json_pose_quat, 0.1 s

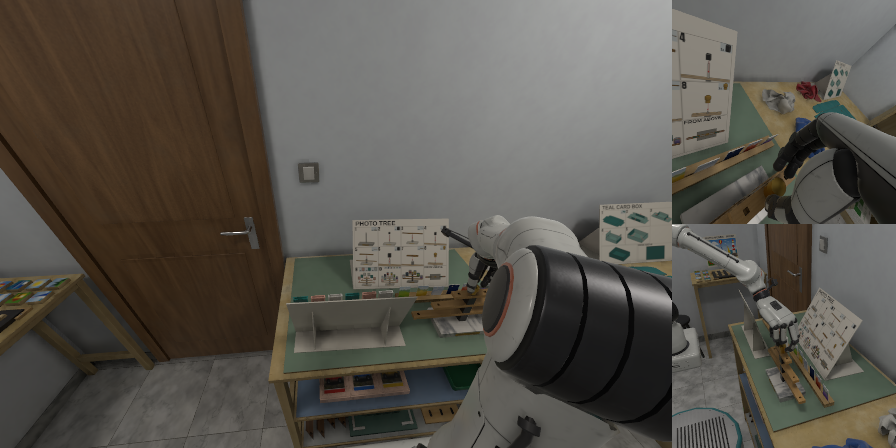R 507 -366 210, -1 0 -100, 49 -87 0, 35, tips 22 37 177, 33 93 178, 9 94 178, -14 57 93, -30 56 84. Base. Camera 30 147 775, 84 -8 -53, -9 -100 0
{"arm": {"position": [0.507, -0.366, 0.210], "rotation": [0.001, 0.967, 0.254, -0.006], "gripper": 0.035, "thumb": [0.022, 0.037, 0.177], "index": [0.033, 0.093, 0.178], "middle": [0.009, 0.094, 0.178], "ring": [-0.014, 0.057, 0.093], "little": [-0.030, 0.056, 0.084]}, "base": [0.000, 0.000, 0.000]}

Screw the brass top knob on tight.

{"arm": {"position": [0.506, -0.364, 0.210], "rotation": [0.000, 0.967, 0.254, -0.005], "gripper": 0.033, "thumb": [0.023, 0.038, 0.177]}}
